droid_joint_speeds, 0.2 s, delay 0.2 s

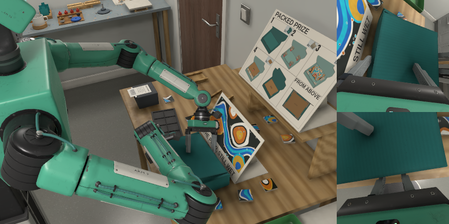R joints 59 19 -99 111 41 -85 95, 437 7 78, 26 1 -96, 4 -100 0, 40. L joints 69 25 -100 67 125 -59 -58, 601 45 77, -30 -59 -75, -92 -2 38, 110. Torso joints 791. Base. Camera 231 -825 1020, 21 76 -62, 94 -33 -7

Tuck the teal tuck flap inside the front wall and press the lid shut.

[-0.02, 0.00, 0.01, 0.21, -0.02, -0.18, 0.14, 0.64, 0.01, 0.02, -0.03, 0.06, -0.06, 0.08, 0.04, 0.00, 0.000, 0.000, 0.000, 0.00]
